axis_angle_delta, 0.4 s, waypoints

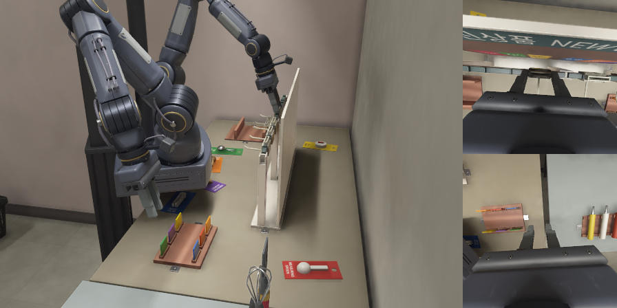R -27 -503 223, 23 -11 -97, -40 -91 0, 24. L 435 44 268, 30 -14 -94, -42 -91 0, 50. Base. Camera -27 -1351 717, 19 90 -40, 98 -21 0

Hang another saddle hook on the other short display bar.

right position: 0.0 0.1 0.0; rotation: 0.12 0.13 0.98 0.6
left position: -0.2 0.0 0.4; rotation: -0.74 -0.21 0.64 0.5; gripper: 6.5
base: 0.0 0.0 0.0
